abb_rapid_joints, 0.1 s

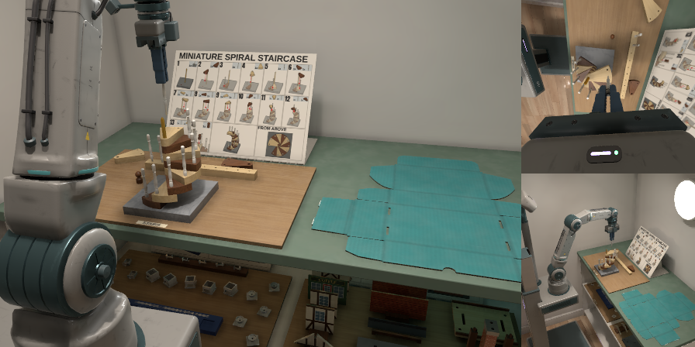R joints 2 19 15 81 -5 81 95, 560 77 281, 0 0 -100, 99 13 0, 6. Torso joints 472. Camera -319 -363 511, 87 22 -44, 23 -97 -3
MoveAbsJ [2.3,18.6,14.7,80.8,-4.5,81.1,95.0], vmax, fine, tool0;
g_MoveTo 6.3;
Set_torso [471.7];

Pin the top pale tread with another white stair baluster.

MoveAbsJ [2.9,17.2,14.5,84.7,-4.2,78.9,94.4], vmax, fine, tool0;
g_MoveTo 6.0;
